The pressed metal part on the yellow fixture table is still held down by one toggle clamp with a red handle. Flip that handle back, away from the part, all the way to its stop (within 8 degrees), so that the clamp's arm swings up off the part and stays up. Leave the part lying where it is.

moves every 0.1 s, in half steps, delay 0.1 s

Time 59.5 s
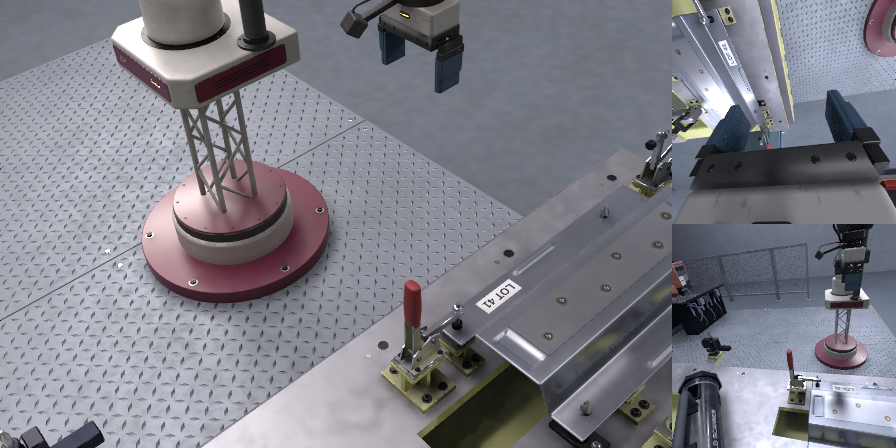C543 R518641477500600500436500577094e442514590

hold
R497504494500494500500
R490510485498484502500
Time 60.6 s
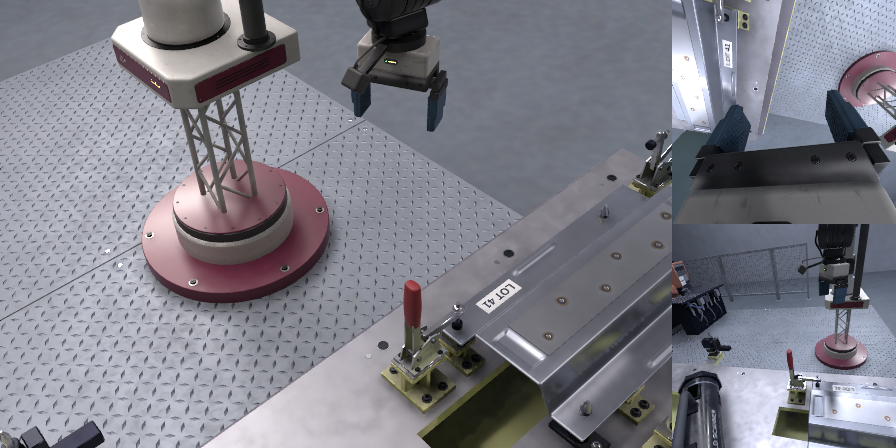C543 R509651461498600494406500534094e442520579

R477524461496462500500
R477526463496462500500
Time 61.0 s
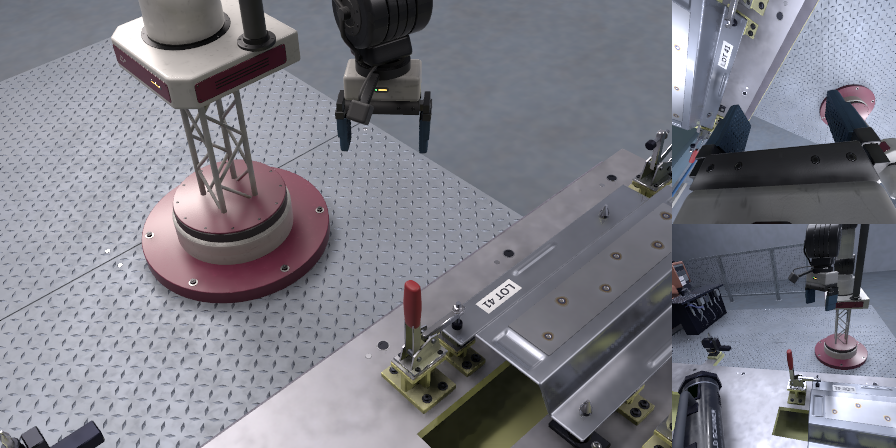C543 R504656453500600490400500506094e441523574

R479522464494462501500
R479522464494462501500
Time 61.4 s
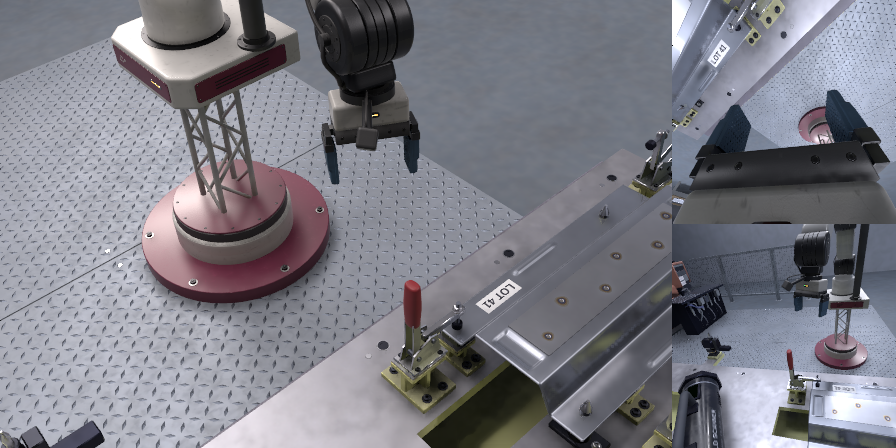C543 R500661446502599487402500481094e440525570

R480520466496464499500
R482520468496462499500
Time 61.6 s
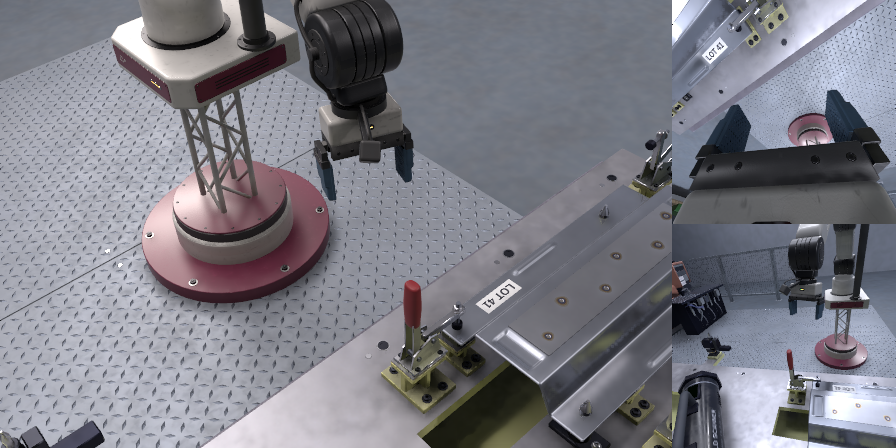C543 R497663442505599486406500465094e438528566

R482520470496462499500
R484518472496462497500
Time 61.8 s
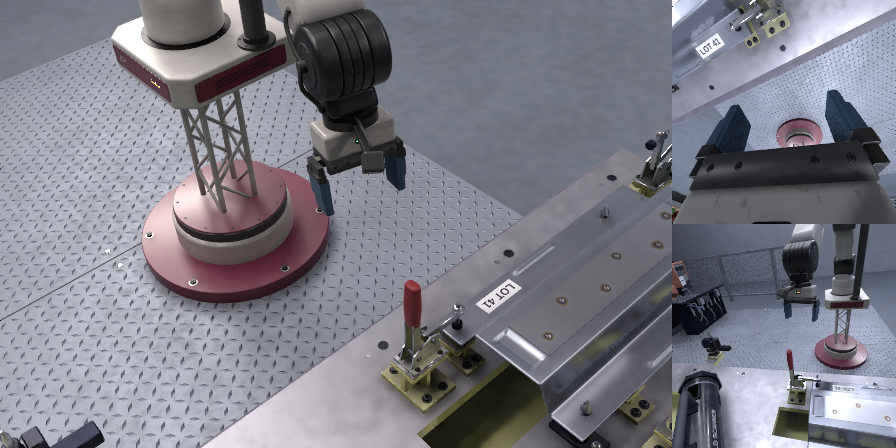C543 R496665439507599486411500455094e438528565

R485514476496466497500
R490510481496474499500
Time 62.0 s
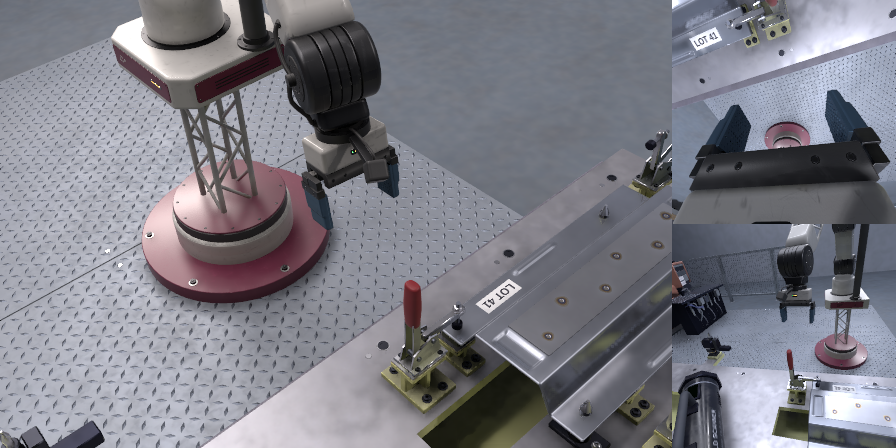C543 R494667436511598486420500440094e436530562

R495508491498486498500
hold
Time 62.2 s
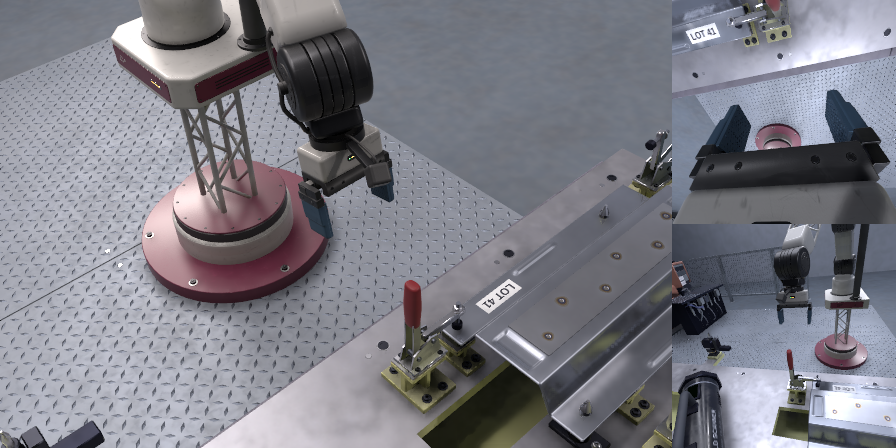C543 R493668435512598485423500436094e436531561

R500500500500498500500
hold
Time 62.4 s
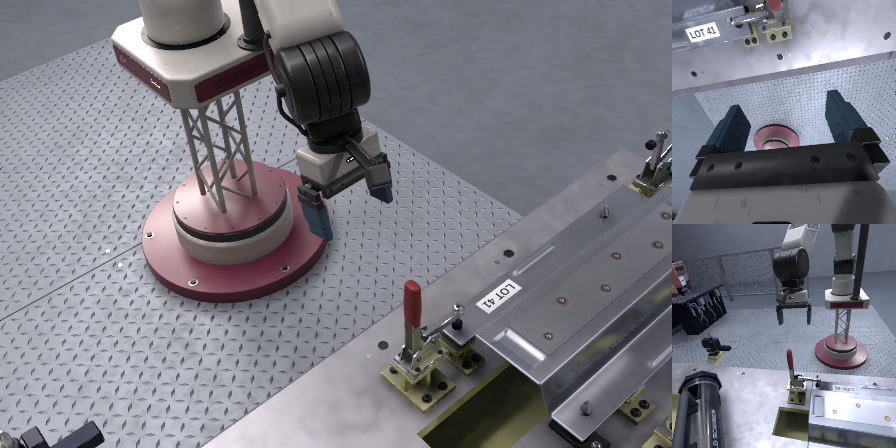C543 R493668435513598486424500435094e436531561

R500500500500500500460
R510508487496502497460
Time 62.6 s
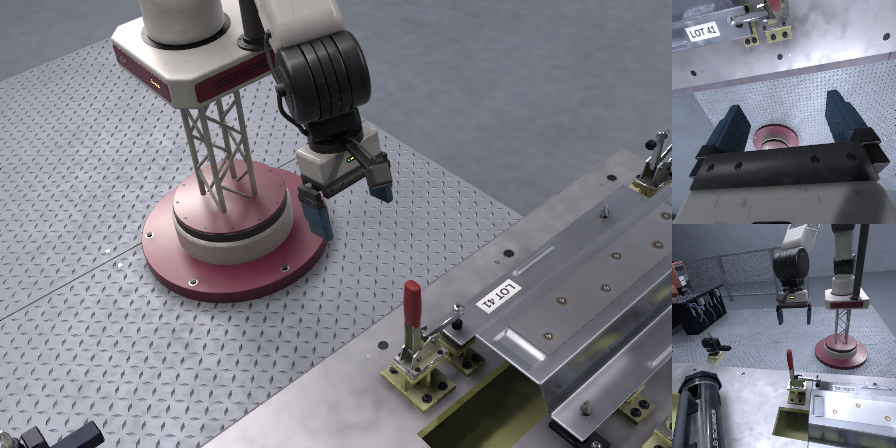C543 R493668434512598486424500435094e436531561

R528520462489502491460
R541534444482500486500
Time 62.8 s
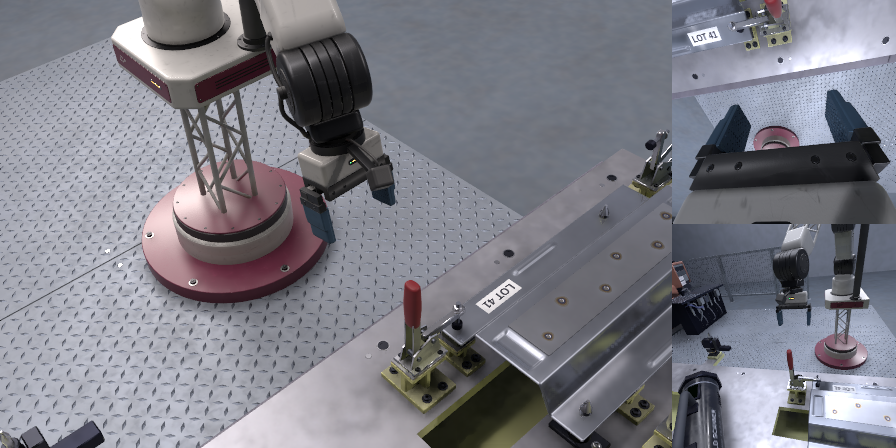C543 R495669432514598483424500435094e436532560

R548540435480500482500
R552544435477500481466
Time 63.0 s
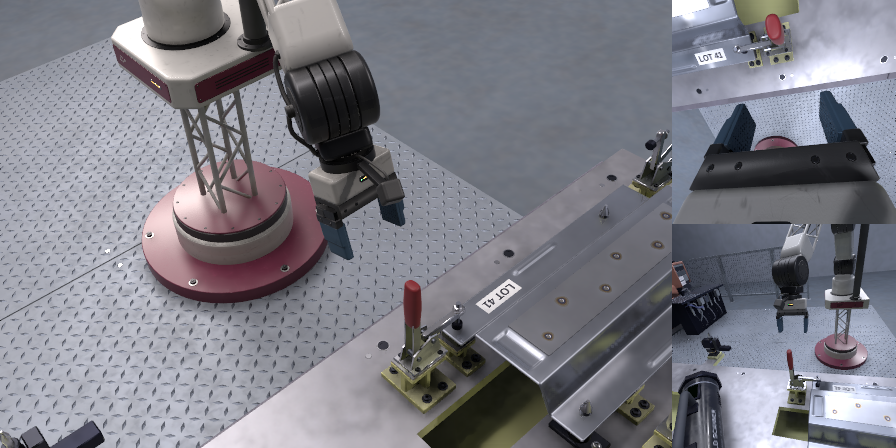C543 R501674424521595475424500435066e439538555

R550550435478500483500
R545548442482500484500
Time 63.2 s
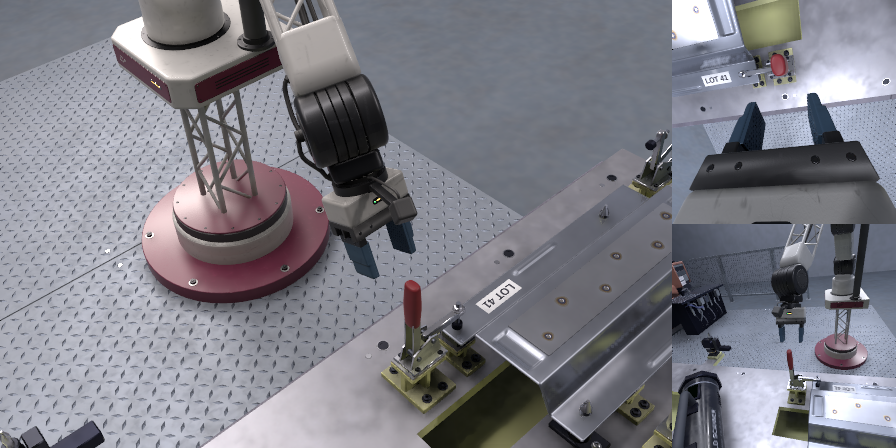C543 R506679417527591468424500435054e442543550

R538546453486500488500
R530538464491500493500
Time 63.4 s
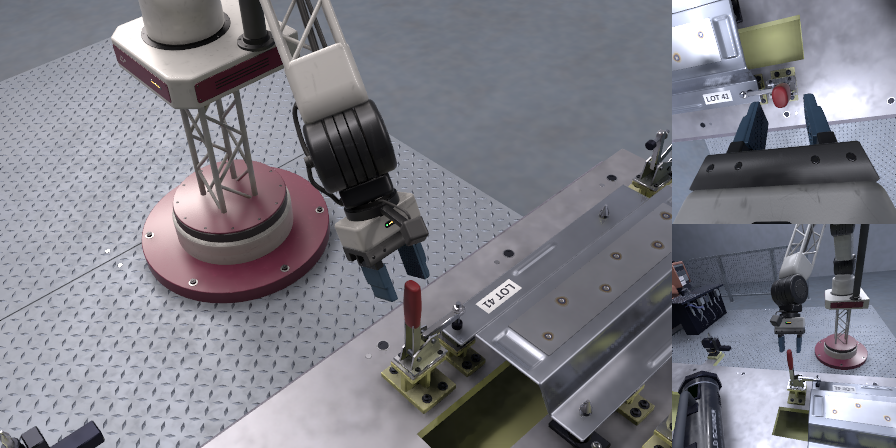C543 R510684412531588464424500435046e444549546

R521530475494500497500
R512518486
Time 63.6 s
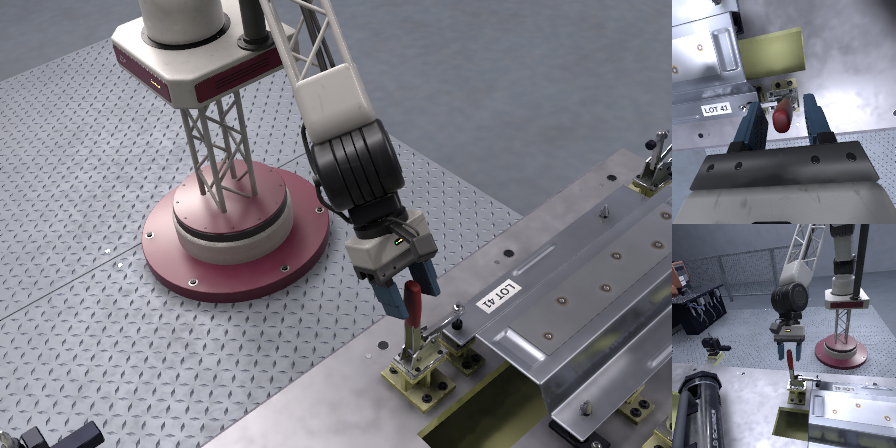C543 R513687409532587462424500435046e445552544

hold
hold
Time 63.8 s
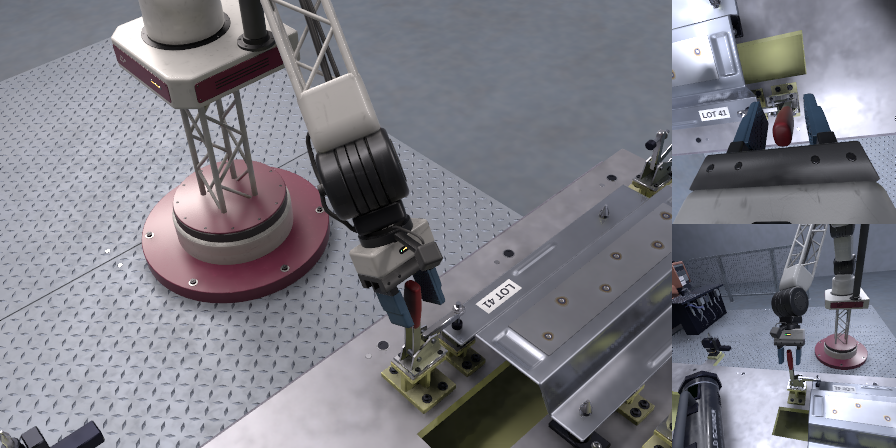C543 R513689409532587462424500435046e446553543

R500500498500502500460
R500500498500502500460
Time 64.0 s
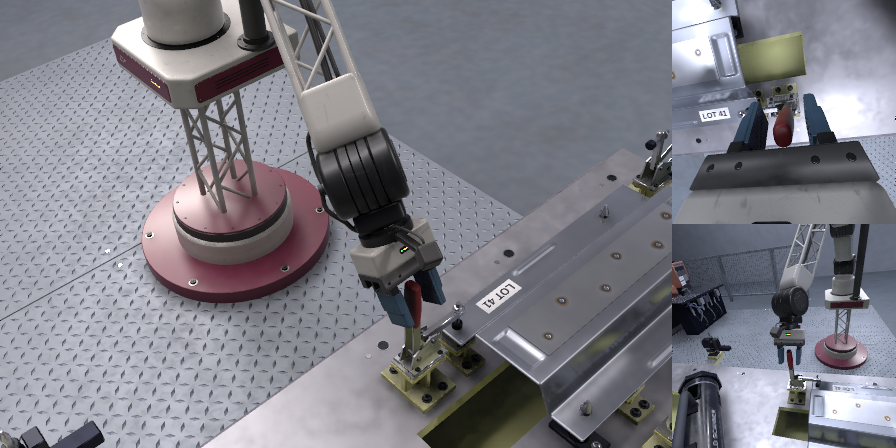C543 R513688409532587462424500435046e446553544

R500500500500500500460
hold
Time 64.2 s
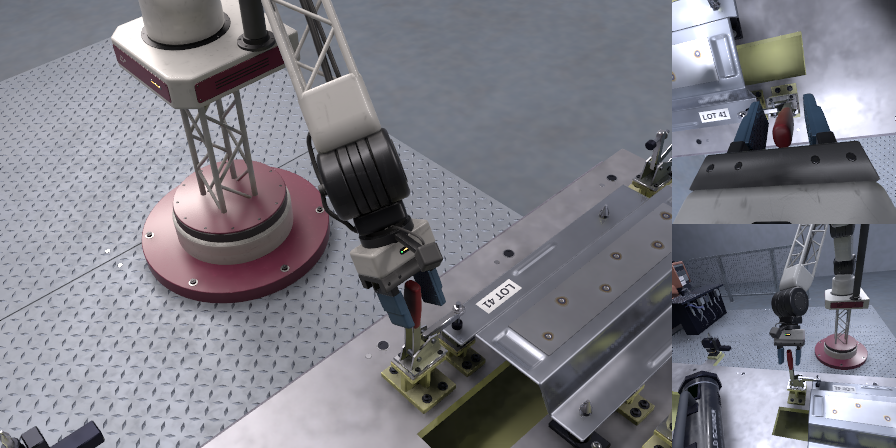C543 R513688409532587462423500436031e446553543

R500500500500500500469
hold
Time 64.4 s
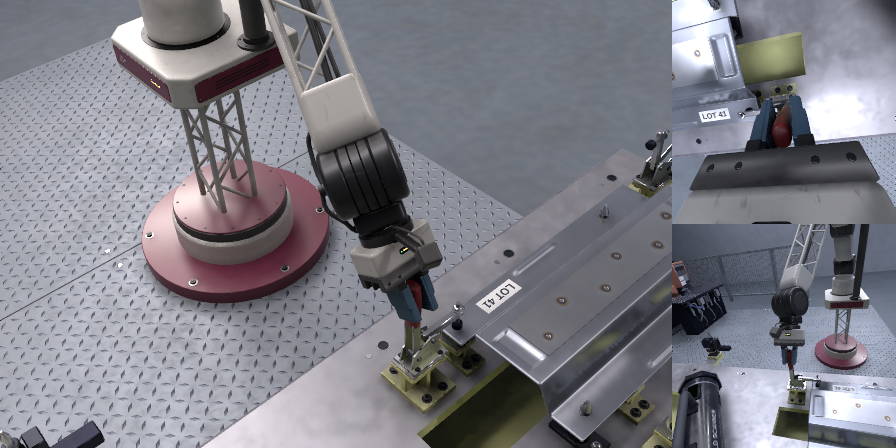C543 R513689409532587462423500436019e446553543

hold
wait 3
R495500495505500491500
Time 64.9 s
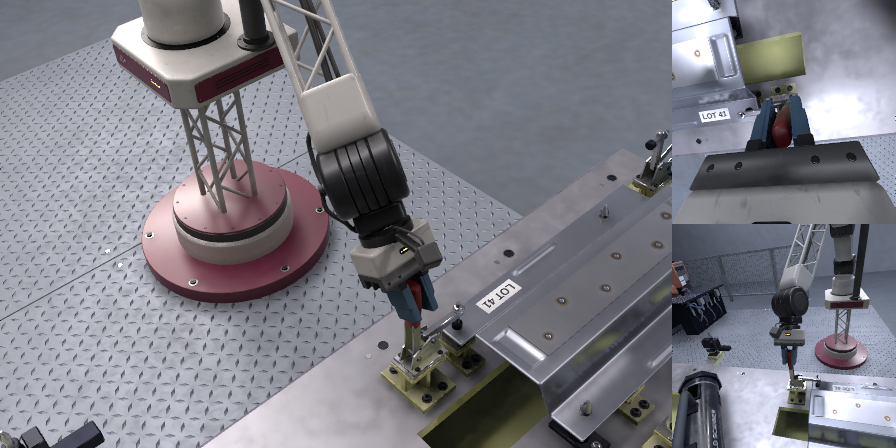C543 R513689409532587462423500436019e446553543

R489500489512500484500
R477502481519500477500
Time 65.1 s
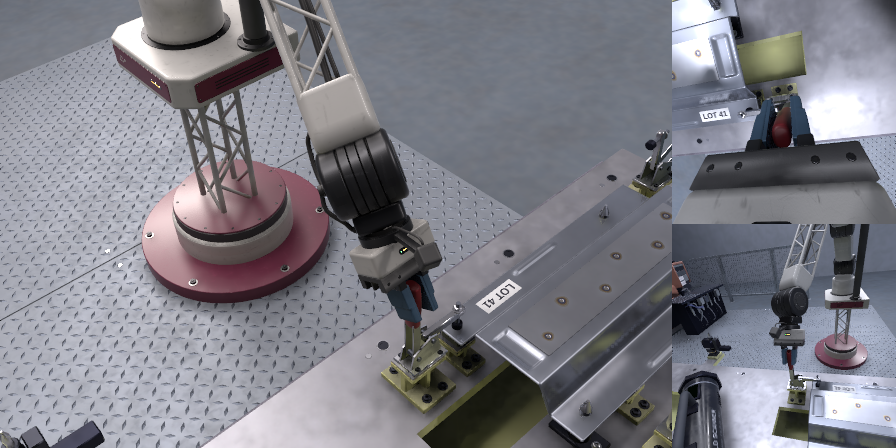C543 R513689409535587464424504436019e445554543

R471504475525500471500
R468508474526500468500
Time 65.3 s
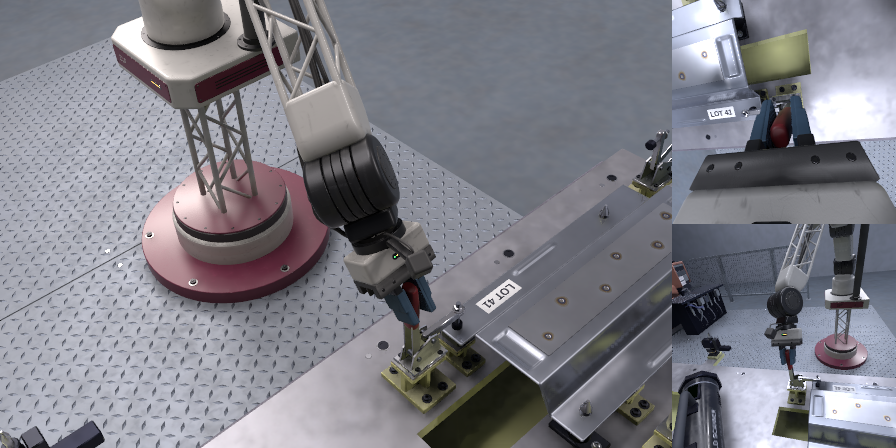C543 R511689407542586471424516436019e441557539

R473510479525500471500
R475512479525500471500
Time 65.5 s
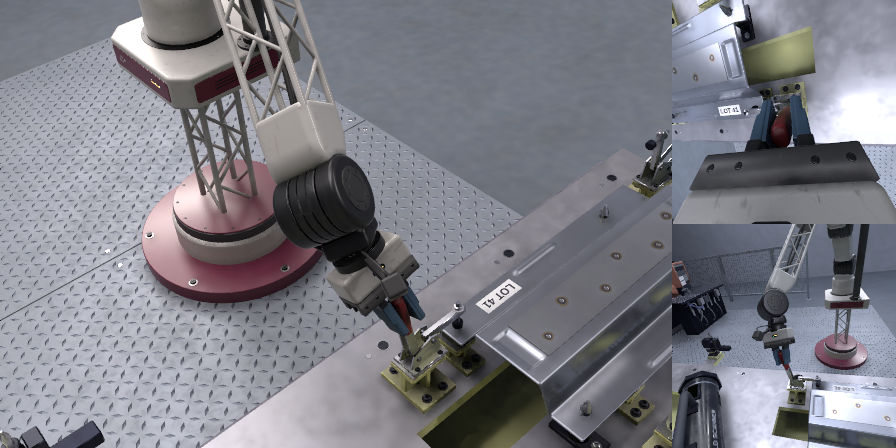C543 R509689405550583477427527438019e439559537

R475514479525500471500
R475518479525502471500
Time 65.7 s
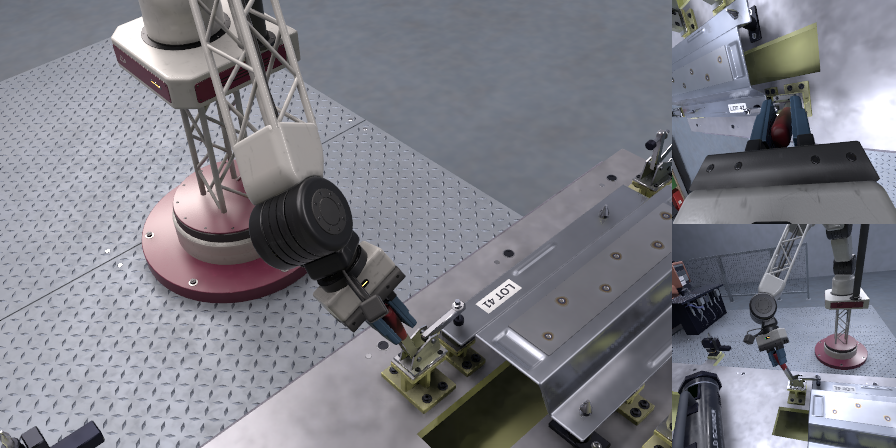C543 R506691402561578487432544442019e434565531

R477520481525502471500
R478522483525500471500
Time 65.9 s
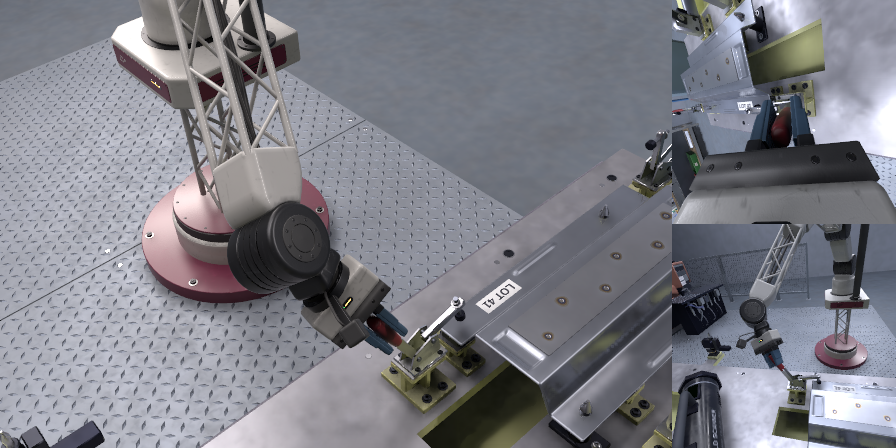C543 R503692400570571493437557447019e432570527

R480524482525500471500
R480526484525500471500
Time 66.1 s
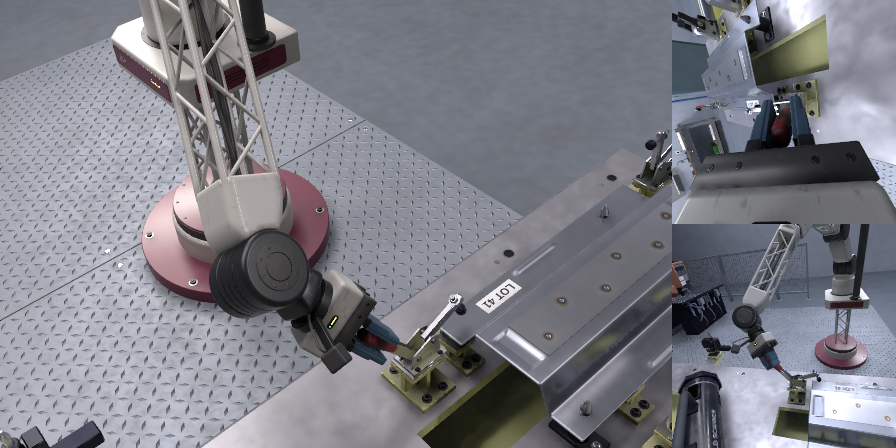C543 R501694399577563500444568453019e429576522

R482528486525500471500
R484530488525500471500
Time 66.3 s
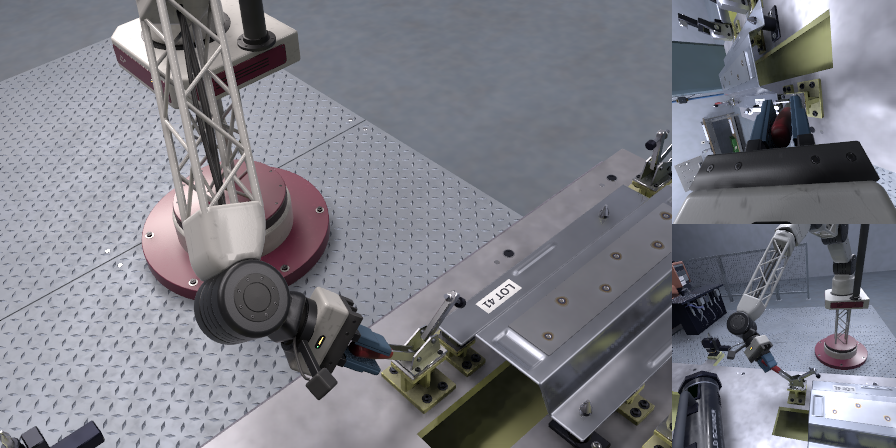C543 R499697397584554505452578460019e427582518

R486532488525500471500
R489526491519500477500
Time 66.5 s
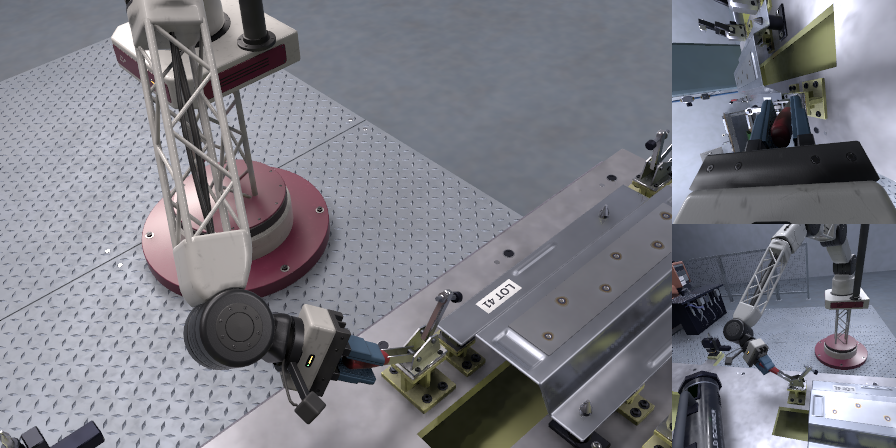C543 R498699396588546509459584465019e426585516

R493520495512500484500
R498512498507500493500
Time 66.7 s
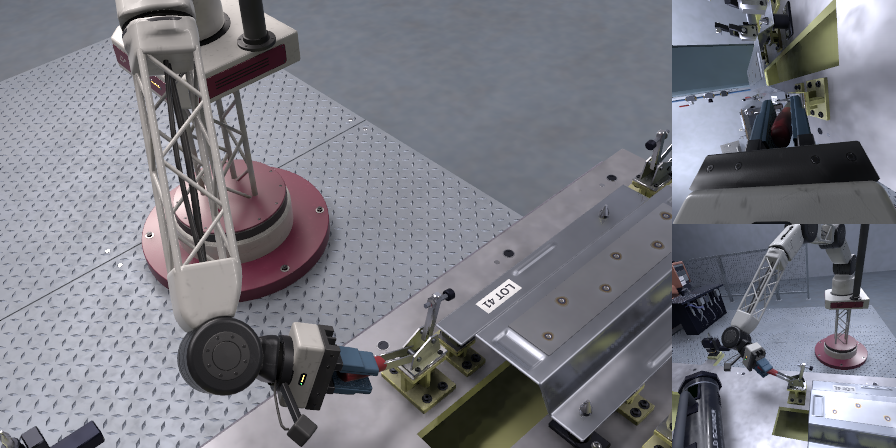C543 R497702395593536513469591473019e424593512

hold
hold
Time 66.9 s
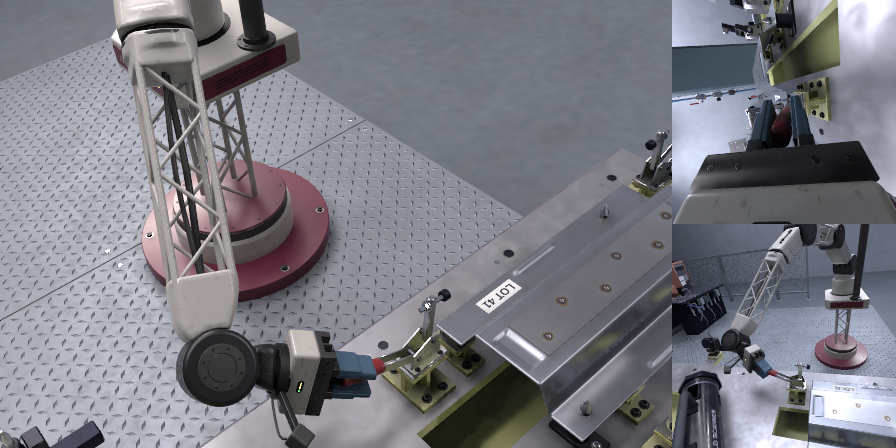C543 R497702395593533513471592474019e424593512

R500500500500500500500
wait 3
R500502500500500500540
R500504500500500502540
R500504500500500502540
R498502500500502502540
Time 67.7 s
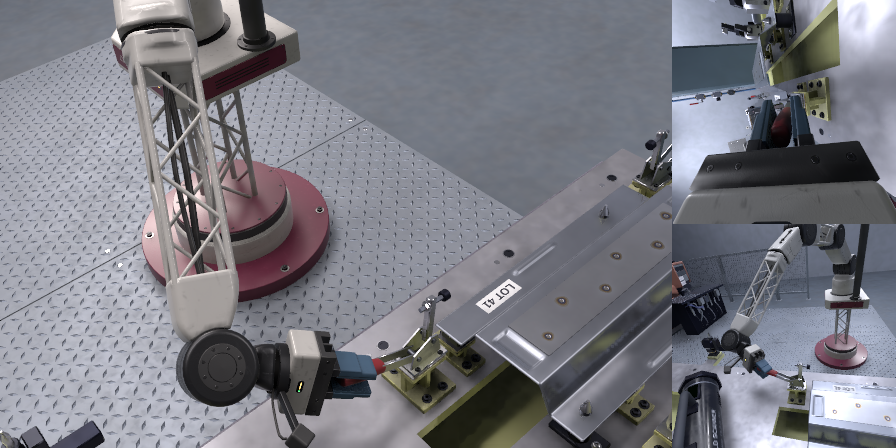C543 R497702395593534513470592474019e424593512

R488498500498502502538
R476488499496500502500
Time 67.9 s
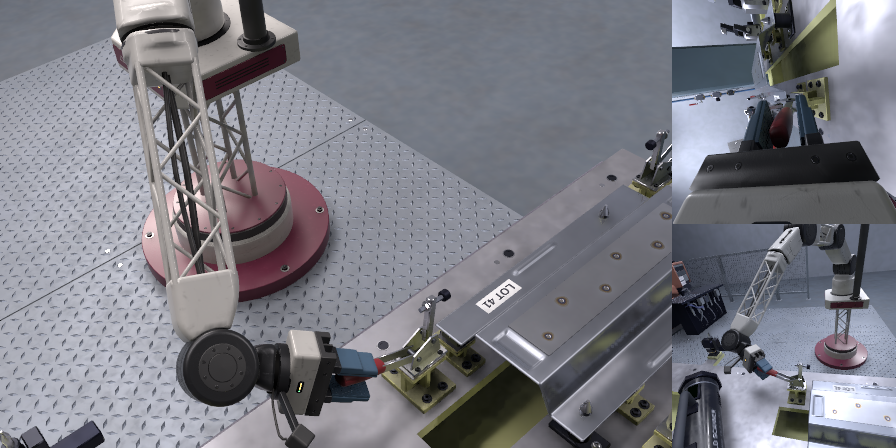C543 R496703395593534513470592475037e424593512

R454478502495500507500
R438464508493500511500
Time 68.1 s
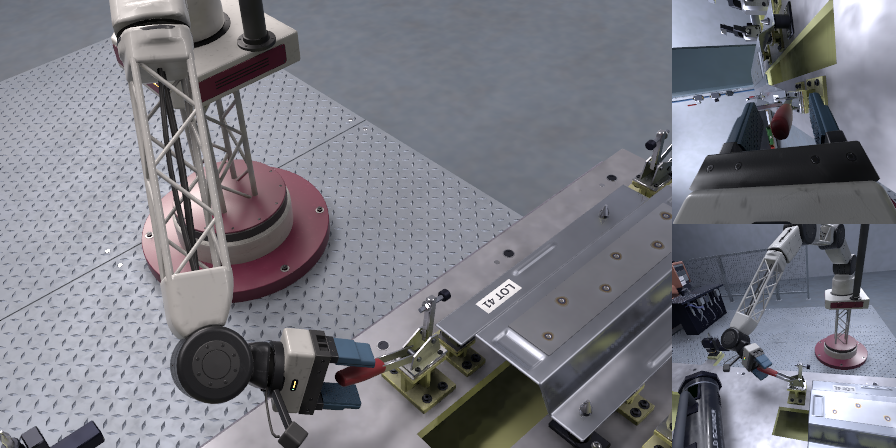C543 R493701395593536512468591473061e421590513

R430448517488500516500
R429440527484498518500
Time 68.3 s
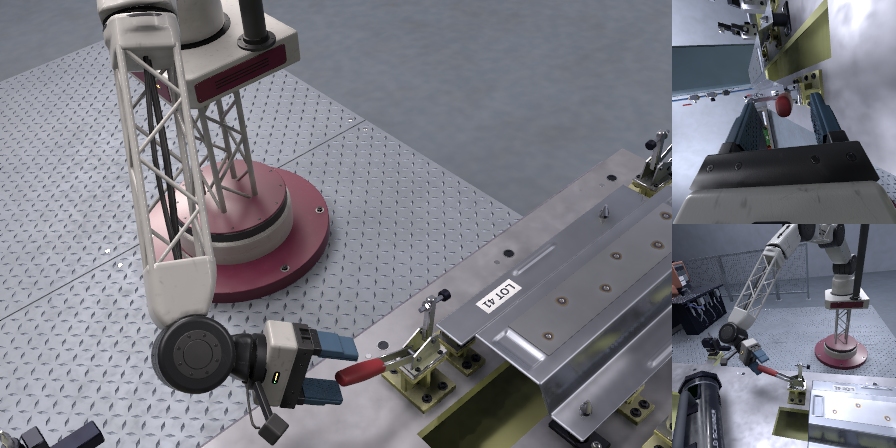C543 R486697396591540511464589470060e418582516

R434432535484498520500
R443434541484500520500
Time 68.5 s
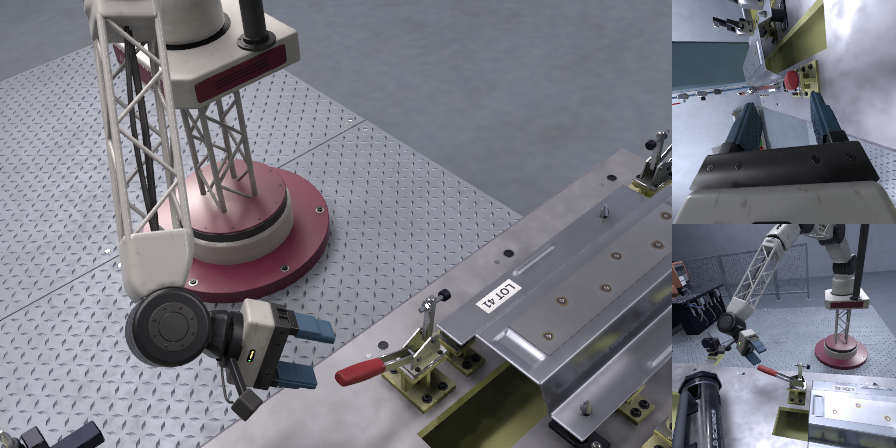C543 R480692398589545509460585466060e416578519

R453442540486500518500
R466454533490500513500
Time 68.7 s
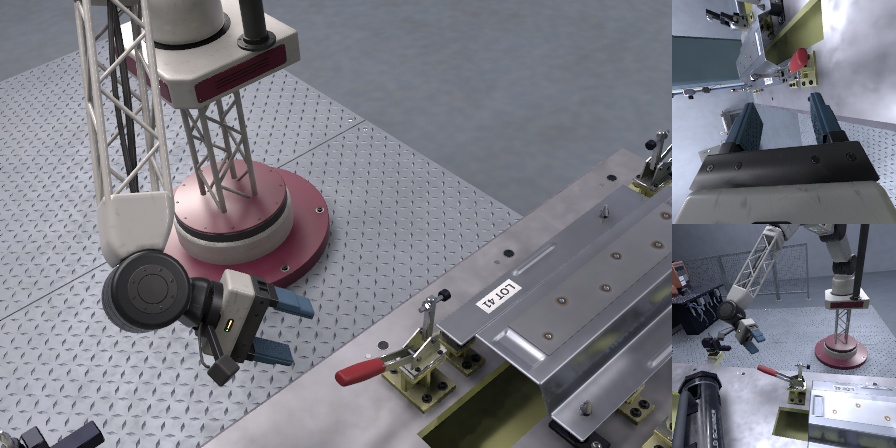C543 R472683403585553505453579460060e412563528

R482474518495498509500
hold
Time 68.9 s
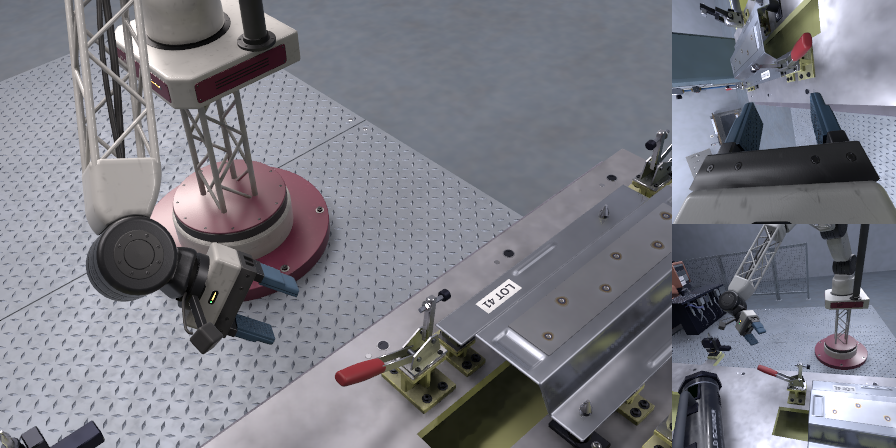C543 R469679406582557503450575458060e411559531

hold
hold
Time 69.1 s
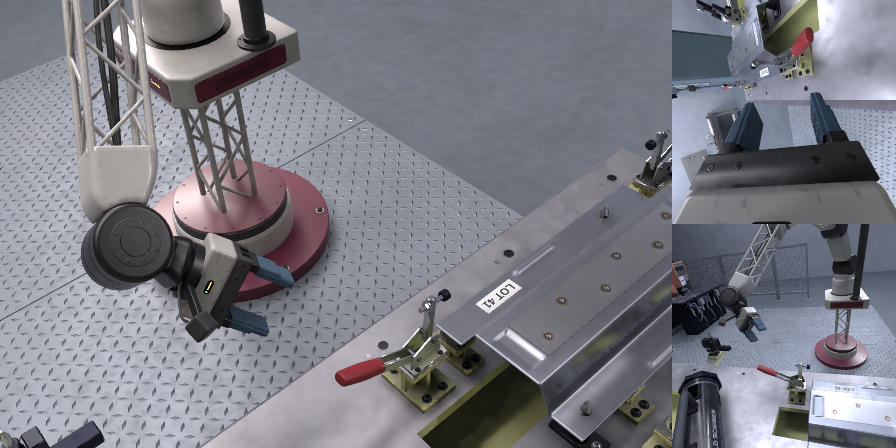C543 R469679407582558504449575457060e411559531

hold
hold
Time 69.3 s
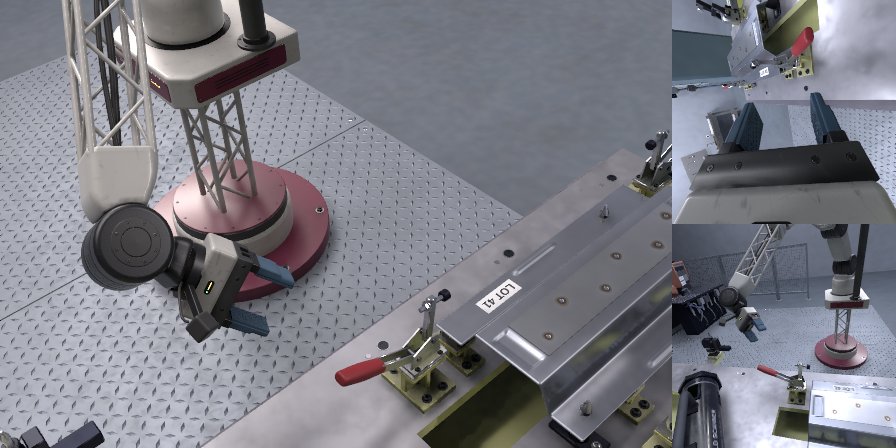C543 R469678407582558504449575457060e411559531

hold
hold
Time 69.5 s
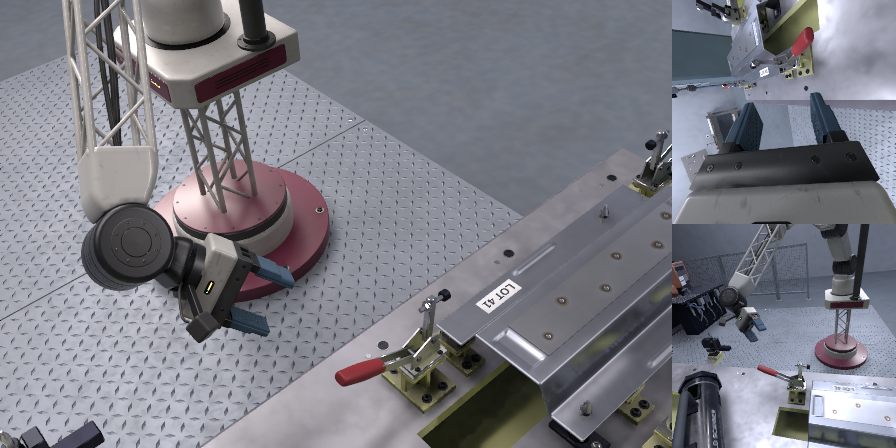C543 R469678407582558504449575457060e411559531

hold
hold
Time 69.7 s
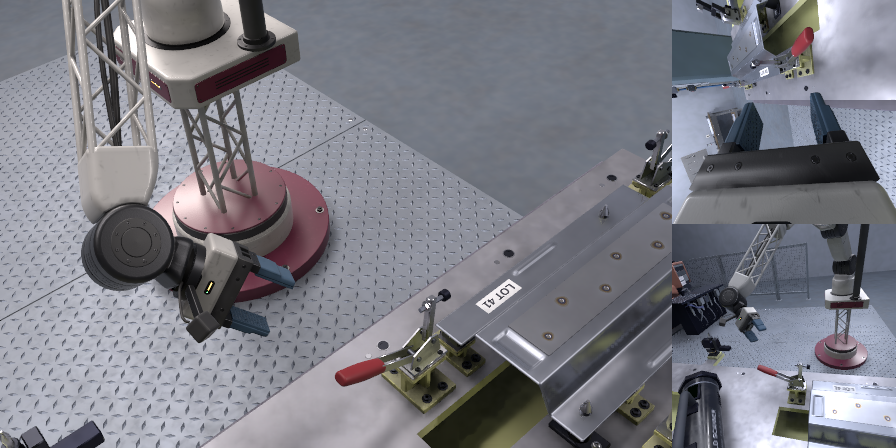C543 R469678407582558504449575457060e411559531

hold
hold
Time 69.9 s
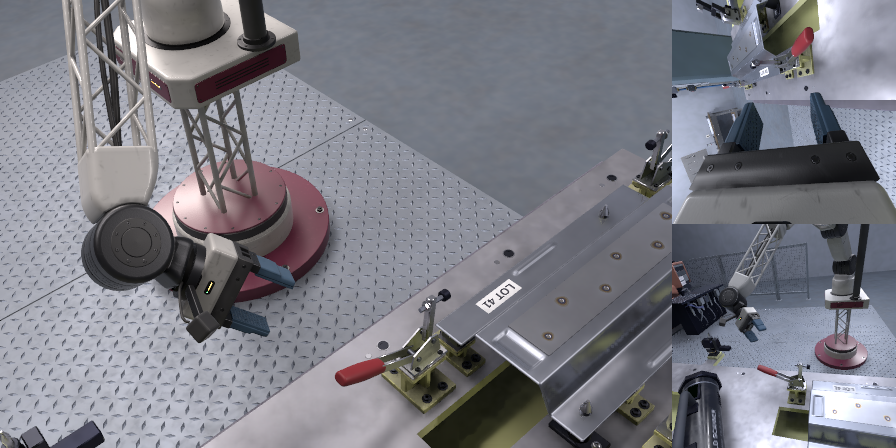C543 R469678407582558504449575457060e411559531

done
